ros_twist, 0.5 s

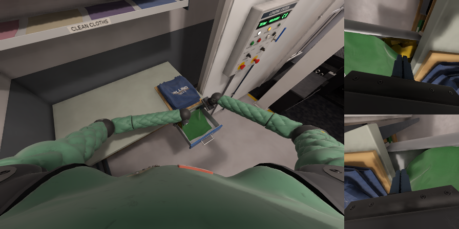R 733 -269 803, 23 34 -91, -79 -49 -38, 2. L 606 -81 800, 32 3 -95, 82 50 29, 2. Base. Head 0 58. Camera 132 -4 1665, 52 0 -85, 0 -100 0

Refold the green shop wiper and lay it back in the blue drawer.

right_twist: {linear: {x: -0.025, y: -0.014, z: -0.001}, angular: {x: -0.09, y: 0.14, z: 0.00}}
right_gripper: {position: 0.000}
left_twist: {linear: {x: -0.019, y: -0.011, z: -0.001}, angular: {x: -0.06, y: 0.10, z: 0.00}}
left_gripper: {position: 0.000}
cmd_vel: {linear: {x: 0.000, y: 0.000}, angular: {z: 0.000}}
head: {pan: 0.00, tilt: 0.00}
